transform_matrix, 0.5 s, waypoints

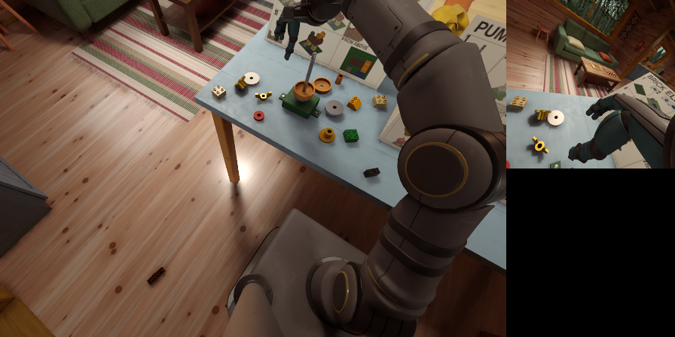R 438 416 946, -14 14 -98, 68 74 0, 57, tips 13 5 105, 21 72 106, 5 75 106. Base. Head 35 66. Camera -12 194 1314, 33 23 -91, 57 -82 0
matrix: -0.722 0.677 -0.141 0.438 0.664 0.736 0.136 0.416 0.196 0.004 -0.981 0.946; gripper: 0.057; thumb: 0.013 0.005 0.105; index: 0.021 0.072 0.106; middle: 0.005 0.075 0.106
base: 0.000 0.000 0.000
head: 0.611 1.151

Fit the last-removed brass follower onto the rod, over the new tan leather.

matrix: -0.815 0.579 -0.023 0.436 0.578 0.816 0.019 0.511 0.029 0.002 -1.000 0.854; gripper: 0.063; thumb: 0.013 0.002 0.105; index: 0.020 0.077 0.106; middle: 0.005 0.077 0.105
